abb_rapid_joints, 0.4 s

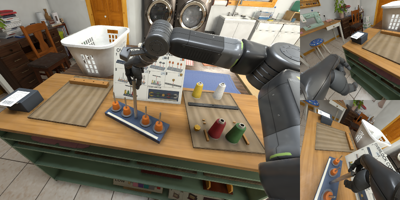R joints 114 44 -94 100 83 -66 39, 547 -144 1036, -1 1 -100, 93 36 -1, 13, tips 14 27 125, 15 66 125, 6 43 74, -10 41 61, -22 39 56. L joints 76 91 -75 119 63 -47 78, 469 391 932, 24 -40 -88, -87 -50 0, 26, tips 15 -19 124, 15 -75 126, 7 -43 74, -10 -41 66, -21 -39 60. Torso joints 240. Base. Head -22 36. Camera 118 -32 1337, 69 -30 -66, -37 -93 3
T_ROB_R: MoveAbsJ [113.6,44.2,-94.3,99.9,83.1,-65.9,38.8], vmax, fine, tool0;
T_ROB_R: g_MoveTo 12.6;
T_ROB_R: Set_thumb [13.9,27.2,124.6];
T_ROB_R: Set_index [14.9,66.4,125.2];
T_ROB_R: Set_middle [6.3,43.1,74.4];
T_ROB_R: Set_ring [-9.6,41.0,61.0];
T_ROB_R: Set_little [-21.8,39.3,56.1];
T_ROB_L: MoveAbsJ [75.6,91.4,-74.5,119.0,63.2,-46.9,78.0], vmax, fine, tool0;
T_ROB_L: g_MoveTo 25.8;
T_ROB_L: Set_thumb [15.1,-18.5,124.2];
T_ROB_L: Set_index [14.6,-75.5,125.5];
T_ROB_L: Set_middle [6.7,-43.1,74.0];
T_ROB_L: Set_ring [-10.0,-40.5,65.8];
T_ROB_L: Set_little [-21.2,-38.6,60.0];
Set_torso [240.1];
Set_base [0.0,0.0,0.0];
Set_head [-21.8,36.3];

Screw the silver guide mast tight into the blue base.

T_ROB_R: MoveAbsJ [114.2,43.9,-93.9,99.4,83.9,-66.7,38.4], vmax, fine, tool0;
T_ROB_R: g_MoveTo 17.8;
T_ROB_R: Set_thumb [14.6,21.8,124.5];
T_ROB_R: Set_index [14.8,71.6,125.2];
T_ROB_R: Set_middle [6.3,41.5,77.0];
T_ROB_R: Set_ring [-9.6,40.9,64.8];
T_ROB_R: Set_little [-21.6,39.2,59.2];
T_ROB_L: g_MoveTo 26.4;
T_ROB_L: Set_thumb [15.3,-19.0,124.2];
T_ROB_L: Set_middle [6.7,-43.5,73.4];
T_ROB_L: Set_ring [-10.1,-40.6,65.8];
T_ROB_L: Set_little [-20.9,-38.6,60.1];
Set_base [0.0,-0.1,0.0];
